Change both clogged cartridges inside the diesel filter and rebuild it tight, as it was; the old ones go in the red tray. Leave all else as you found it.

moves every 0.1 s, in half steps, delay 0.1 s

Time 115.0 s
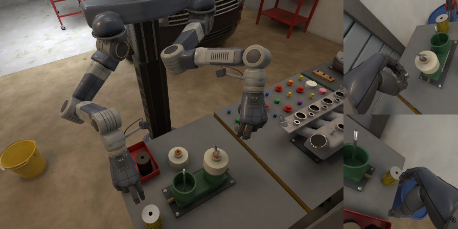C545 R460653328500600501537501407084t515497625i524596625m506597625r490541565l478540558e395632403 L548628359500600500518500598011t516468624i524442626m507441625r490457556l478459551e498597428

R548508424497492501500l501500501
R542518433497492501500
R526526459
R510530485l500499501
R501522498498500499500
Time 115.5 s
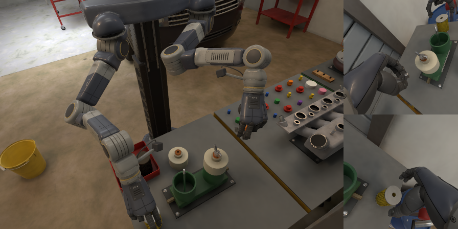C545 R470658311500600501542501409084t515497625i524596625m506597625r490540566l479540559e406626389 L549628359500600500518500598011t516468624i524442626m507441625r490457556l478459551e497598428

hold
hold
hold
R501514503t500503500i500495500m500496500
R501530503t500511500i500488500m500488500
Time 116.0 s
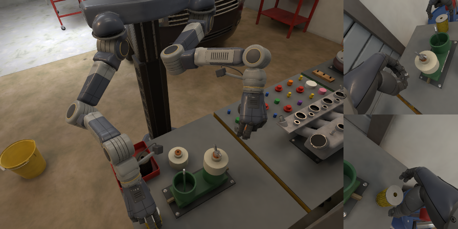C545 R470660310500600500542500409084t515498625i524596625m506597625r490540566l478539560e407627390 L548628359500600500518500598011t516468624i524442626m507441625r490457556l478459551e497597428

R500538504i500488500m500488500
R500534504t500510499i500488500m500488500
R499520502t500510500i500488500m500488500
Rt500510500i500488500m500488500 Lt499490497i499504498m499506498
Rt499500500i499500500m500496500
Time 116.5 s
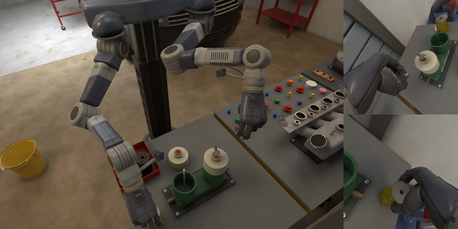C545 R470668310500600500542500409053t515511624i524578626m506579625r490540566l478539560e408631392 L548628359500600500518500598011t516468624i524442626m507441625r490457556l478459551e497597428

Rt500507499i499499499m500500499r500500499l500501499
Rt501515498i499496499m500498498r500500497l501500497
Rt501519498i500493499m500495498l501500497
Rt501516498i499492499m500493498r500500497l501501497
R500494504t501517498i499489499m500490498r500500497l501501497e498492495
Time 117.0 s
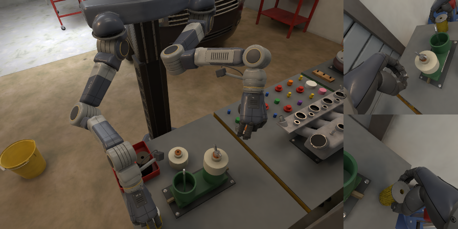C545 R470668310500600500542500409051t515513624i524579625m506579625r490540564l479539557e408631392 L548628359500600500518500598011t514467624i524442625m506440625r490457556l478459551e497597428

R500482504t501517498r500500497
R501462503r500500497l500500498
R501438503t501518498r500500497l500500498
R501418503 Lt502491497
R501404503m500492499r500501497l500501498e497452473
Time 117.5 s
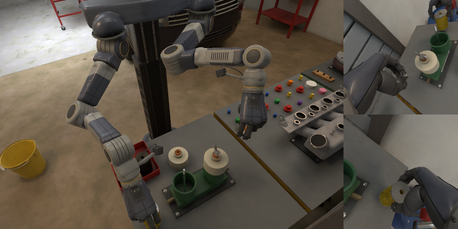C545 R470658310500600500542500409050t515512624i524578625m506578625r490540559l479540553e407628390 L548628359500600500518500598011t514467624i524442625m506440625r490457556l478459551e497598428

R502398505e500446472
R502396505e504446474
R508398507r499501499l500501499e508446473
R519404518500498500500e512448474
R532412529e517450477
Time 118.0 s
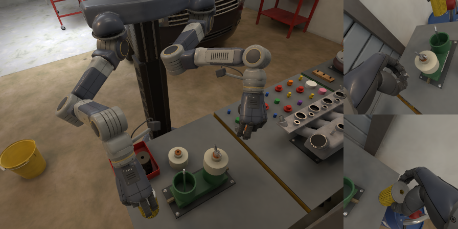C545 R471631311500600500542500409050t515512624i524578625m506578625r490542557l478541551e407614384 L548628359500600500518500598011t515467624i524442625m506441625r490457556l478459551e497598428

R550428544500496500500m500492498r500502499
R562446556500496500500
R571464561500496500500
R575478562500494500500
R571484561e537486486
